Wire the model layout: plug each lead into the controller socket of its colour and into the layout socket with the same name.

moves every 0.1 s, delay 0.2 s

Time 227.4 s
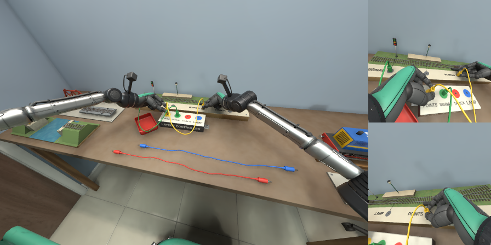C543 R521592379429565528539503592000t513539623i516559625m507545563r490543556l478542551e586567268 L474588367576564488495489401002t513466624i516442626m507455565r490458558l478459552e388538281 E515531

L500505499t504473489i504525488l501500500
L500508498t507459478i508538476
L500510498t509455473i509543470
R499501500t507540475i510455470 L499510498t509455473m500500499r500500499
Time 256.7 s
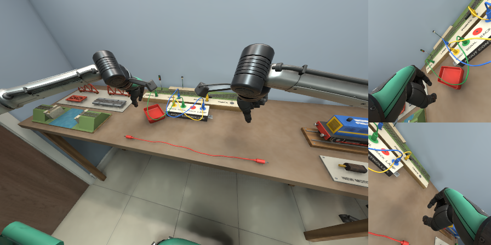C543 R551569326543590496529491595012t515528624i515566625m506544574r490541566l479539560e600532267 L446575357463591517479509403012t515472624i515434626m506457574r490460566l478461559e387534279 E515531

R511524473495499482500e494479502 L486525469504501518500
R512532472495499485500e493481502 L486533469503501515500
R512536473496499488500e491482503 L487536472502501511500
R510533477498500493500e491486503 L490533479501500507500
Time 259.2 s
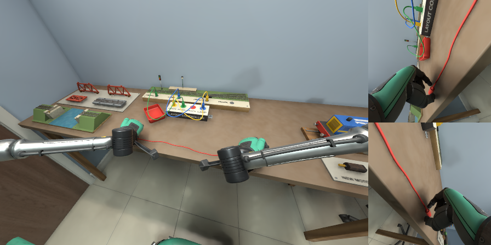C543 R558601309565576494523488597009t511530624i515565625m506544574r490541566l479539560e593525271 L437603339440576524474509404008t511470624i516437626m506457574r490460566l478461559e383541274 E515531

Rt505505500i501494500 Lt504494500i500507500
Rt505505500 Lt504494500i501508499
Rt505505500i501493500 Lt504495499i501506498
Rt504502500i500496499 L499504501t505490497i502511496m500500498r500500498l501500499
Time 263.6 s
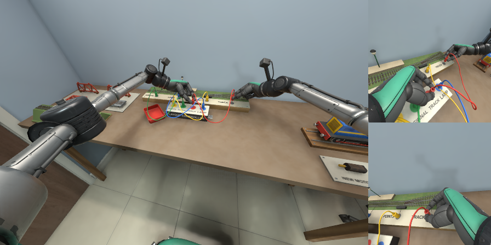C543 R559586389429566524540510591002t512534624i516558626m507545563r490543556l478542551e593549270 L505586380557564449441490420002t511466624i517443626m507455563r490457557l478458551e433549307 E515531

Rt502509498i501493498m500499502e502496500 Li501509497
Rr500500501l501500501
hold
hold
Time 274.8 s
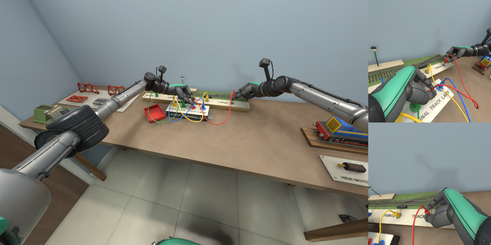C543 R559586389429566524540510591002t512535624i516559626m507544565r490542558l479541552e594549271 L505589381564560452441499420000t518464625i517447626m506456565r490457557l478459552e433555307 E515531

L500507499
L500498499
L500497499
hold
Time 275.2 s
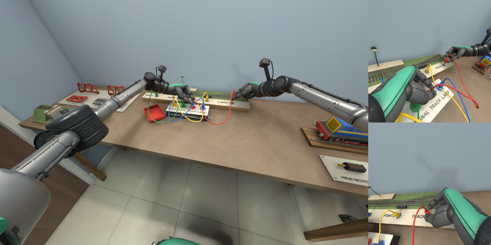C543 R559586389429566524540510591002t512535624i516559626m507544565r490542558l479541552e594548270 L505588380563561452440498420000t517464625i517447626m506456565r490457557l478459552e431554306 E515531

hold
Lt499493498i501506498r500500501l500500501
L501499500m500500501
Lm500500502r500501502l501500502
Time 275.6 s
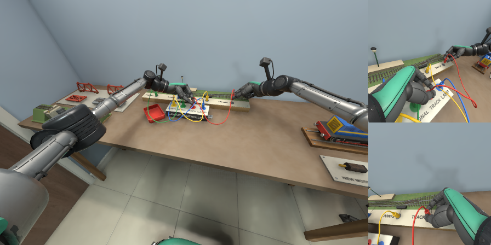C543 R559586389429566524540510591002t512535624i516559626m507544565r490542558l479541552e594548270 L505588379562561452440497420000t515464625i516446626m506456565r490458558l478459552e431554306 E515531

hold
R500500499501500499500
R501500498504500498500
R501501497506500498500
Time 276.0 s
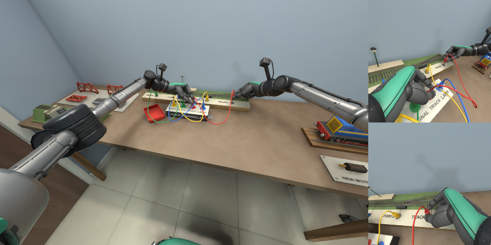C543 R559586389429566525540509591002t512535624i516559626m507544565r490542558l479541552e594548270 L505588379562561452440497420000t515464625i516446626m506456566r490458559l479459554e431554306 E515531

R501503497505500499500 Lt500492498
R500504498
R500505500 Li501507498
R500505500
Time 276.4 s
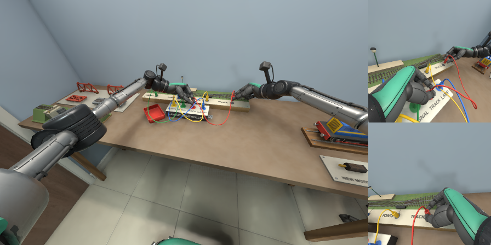C543 R559587388430566529540503591002t512535624i516559626m507544565r490542558l479541552e597549268 L505588380562561452440497420000t515464625i516447626m506456566r490458559l479459554e431554306 E515531

R500505500 Lr500500499l500500499
Lt501491497m500500499
R500502499500500499500t501509497i502491497 Li502508497
Rt501510497i502490497
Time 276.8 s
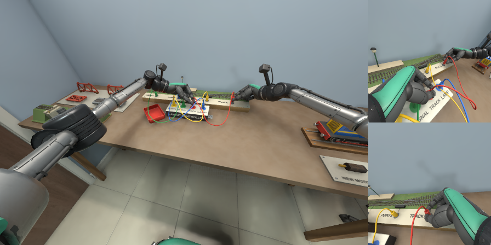C543 R559588388430565529540503591002t512535625i516559626m507544565r490542558l479541552e596550268 L505588380562561452440497420000t515464625i516446626m506456566r490458559l478459553e431554306 E515531

R500502500t501512496i502488496m500500499r500500499
Rt501515495i502486495 Lt501491498r500499499
R500505499t503527488i504474488m499500500r499500500 Lm500500499
R500508499t506540478i507461477m500500501
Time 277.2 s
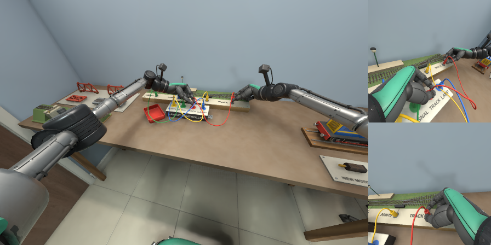C543 R559588388431566529540502591001t512535624i517558626m507544564r490542557l479541552e596550268 L505588380562561452440497420000t515463625i517447626m506456565r490458558l478459553e431554306 E515531

R500511499t508545472i509457470m500501500
R500512499i509457470r500501499l500500499
R500511499t510542474i509456470m500500498
R500513499t509541475
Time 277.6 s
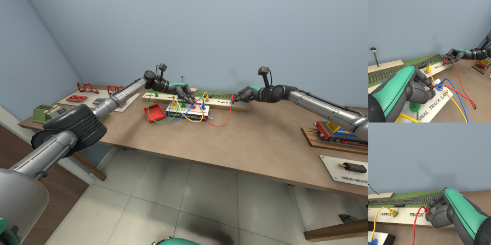C543 R559590388430565529540502591000t511538623i517558626m507545564r489543557l478541552e596551268 L505588380562561452440497420000t515463625i517446626m506456565r490458558l478459553e431554306 E515531

R500514500
R500515500
R500516500
R500516500t510541475i509454469r500500499
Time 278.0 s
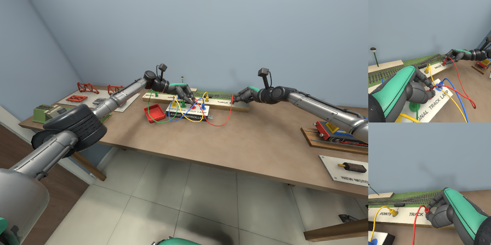C543 R559591388430565530541501591000t511539623i517559626m507545563r489543557l478541551e596552268 L505588380562561452440497420000t515462625i517446626m506456565r490458558l478459553e431554306 E515531

hold
hold
hold
R499505500t507536480i507459475
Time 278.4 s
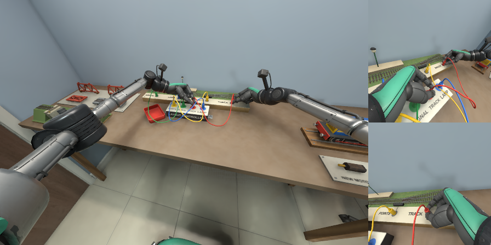C543 R559592388430565530541501591000t512539623i517559626m507545563r490543556l478541551e596553268 L505588380562561452440497420000t515463625i517446626m506456565r490458558l478459553e431554306 E515531

R499499500t503516494i502481493 Lt501495498i500505498m500500502r500501501
R499499500t500499500i500501500 Lt501503499i499496499m500501505r500502504l500500502
R501498499t501499500 L498498501t500509500i498488500m500501508r500501503l501502505
R508491496t501499500i500502500 L491490506t500509500i498487500m500502505r500502504l500501503
R516481492t501499500i500501500 L484481510m500501503r500502503
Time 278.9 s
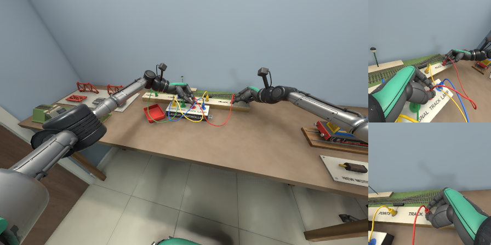C543 R559591388431566529540502591001t511537623i516561626m507545563r490543556l478541551e596552267 L505588379562561451440497420000t515465624i517445625m506456568r490459560l478459554e431554306 E515531

R520471485t501495500i500503500m500500501r500500501 L478471505m500500502r500501503l500500502
R519465478t501491501i499506500m500500502r500500503l501498503 L474464495
R513462472t502492501i499504499m500498507r500499504l501498505 L473462481
R506462468i499502499m500499509r500498507e527480472 L476463470m500499501r500499501l500500501e448490482
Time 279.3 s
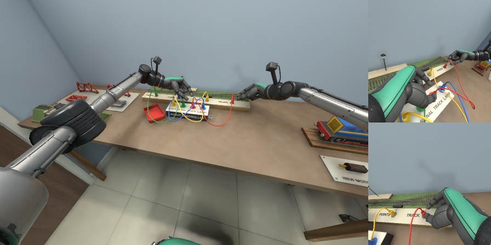C543 R566581382431566529541502591007t513533623i516565626m507545564r490543557l478541552e605547261 L496576381562561452440497420013t515473625i515433626m507457574r490461564l478461558e427549305 E515531

R502463466m500498505e524480472 L479465465r500499501
R501465467t501498500m500500502r500500502l500500502e520483473 L481466465
R501470471m500500502r500500502e516488476 L484470469r500500501l501500501
R501476477l500500502e511491482 L487477476
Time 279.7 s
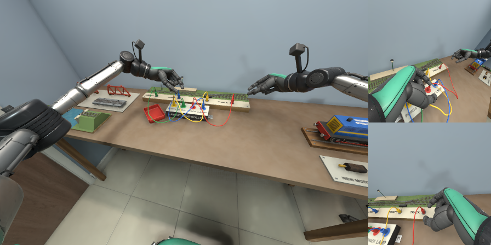C543 R569565369431566530541502591012t514528624i516567625m507542571r490541564l479539556e615540250 L488562368562562452441498419014t515473625i515433626m507456574r490460566l478460559e407545297 E515531

R500487487499499501500 L493488487
Rm499501502r500499501l501500502 L498495496
R500501500r500499501 L500500500
R500500501m500501501
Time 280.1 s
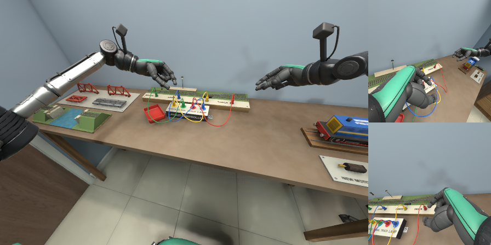C543 R569559362431566529541502591014t515527624i516567625m507543573r490541565l478539558e618537245 L484555362562562452441497420014t515473625i515433626m507456574r490460566l479461560e401544293 E515531

hold
hold
hold
hold
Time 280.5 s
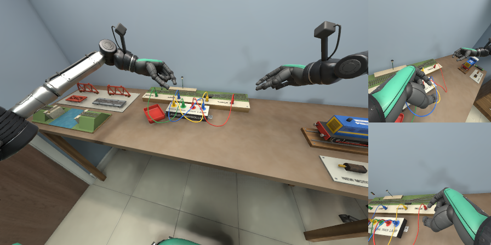C543 R569559362430566529540503591014t515527624i516567625m506544574r490540566l479539559e618537245 L484555362562561451440497420014t515473625i515433626m507456574r490460566l479461560e401543293 E515531

hold
hold
hold
hold
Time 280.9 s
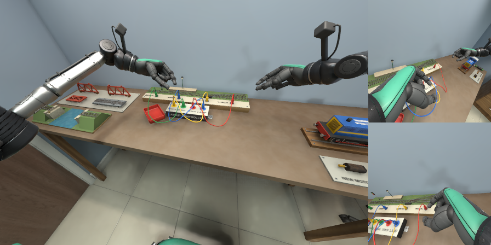C543 R569559362430566529540503591014t515527624i516567625m507544574r490540566l479539559e618537245 L484555362562561451440497420014t515473625i515433626m507456574r490460566l479461560e401543293 E515531

hold
hold
hold
hold
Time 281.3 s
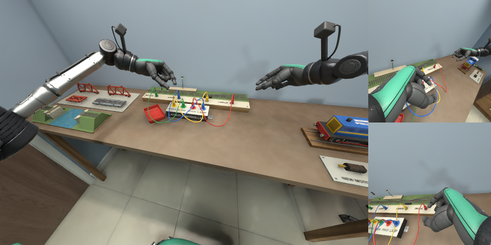C543 R569559362430566529540503591014t515527624i516567625m507544574r490540566l479539559e618537245 L484555362562561451440497420014t515473625i515433626m507456574r490460566l479461560e401543293 E515531

done
